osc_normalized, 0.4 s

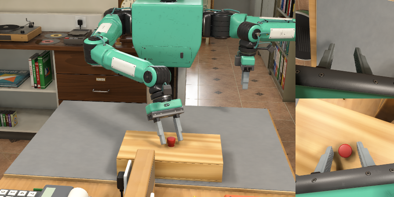R 834 77 103, 48 28 -83, 52 -86 1, 50. L 433 336 157, 0 0 -100, 100 1 0, 41. Base. Camera 2014 151 711, -92 -12 -37, -12 99 0

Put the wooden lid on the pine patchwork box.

[-0.123, -0.070, 0.453, 0.000, 0.000, 0.000, 0.09, 0.000, 0.000, 0.000, 0.000, 0.000, 0.000, 0.25, 0.000, 0.000, 0.000]
